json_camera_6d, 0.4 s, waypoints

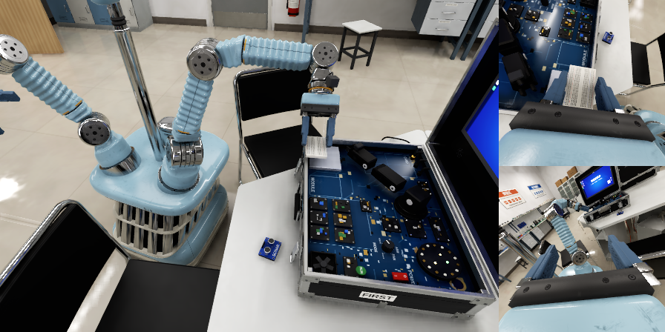R -598 -131 694, 100 0 7, 3 86 -50, 94. L 177 -64 749, -9 99 -8, -99 -8 11, 53. Camera 602, -2 -73 -68
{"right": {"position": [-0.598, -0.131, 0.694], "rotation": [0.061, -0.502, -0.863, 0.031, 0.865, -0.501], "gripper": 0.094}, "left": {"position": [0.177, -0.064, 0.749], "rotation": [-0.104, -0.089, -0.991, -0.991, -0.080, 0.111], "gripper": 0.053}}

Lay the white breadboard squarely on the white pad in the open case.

{"right": {"position": [-0.598, -0.131, 0.694], "rotation": [0.061, -0.503, -0.862, 0.032, 0.864, -0.502], "gripper": 0.094}, "left": {"position": [0.181, -0.065, 0.751], "rotation": [-0.109, -0.090, -0.990, -0.990, -0.079, 0.116], "gripper": 0.045}}
